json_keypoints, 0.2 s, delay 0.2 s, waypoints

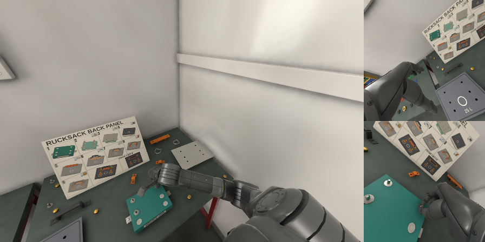R 411 -139 898, 1 2 -100, 100 6 1, 0, tips 15 37 125, 16 57 126, 6 44 70, -10 40 63, -21 40 56. L 414 328 1139, 0 0 -100, -100 0 0, 96, tips 15 12 123, 21 -106 124, 4 -106 125, -13 -107 122, -28 -104 102. Base. Head -35 33. Camera 64 -50 1496, 69 -48 -54, -57 -82 0
{"right": {"points": [410.0, -141.1, 1017.9, 401.3, -139.2, 897.8, 421.3, -138.0, 898.0], "thumb": [14.9, 36.9, 124.7], "index": [15.8, 57.0, 125.9], "middle": [6.4, 43.6, 70.1], "ring": [-9.9, 40.2, 62.6], "little": [-21.4, 39.6, 56.4]}, "left": {"points": [414.2, 328.3, 1259.1, 356.1, 328.0, 1139.1, 472.1, 328.1, 1139.0], "thumb": [15.0, 12.0, 123.1], "index": [21.1, -105.6, 124.2], "middle": [4.0, -106.2, 125.3], "ring": [-12.6, -106.9, 121.5], "little": [-28.1, -104.4, 102.2]}, "base": [0.0, 0.0, 0.000], "head": [-0.611, 0.575]}

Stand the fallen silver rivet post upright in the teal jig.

{"right": {"points": [410.0, -141.1, 1017.8, 400.7, -139.3, 897.7, 422.0, -138.0, 897.9], "thumb": [14.9, 34.4, 124.7], "index": [15.9, 59.5, 125.8], "middle": [6.3, 43.5, 69.9], "ring": [-10.0, 40.4, 63.1], "little": [-20.6, 39.5, 57.3]}, "left": {"points": [413.9, 328.1, 1259.2, 355.8, 327.9, 1139.2, 471.8, 328.0, 1139.2]}, "base": [0.0, 0.1, 0.000]}
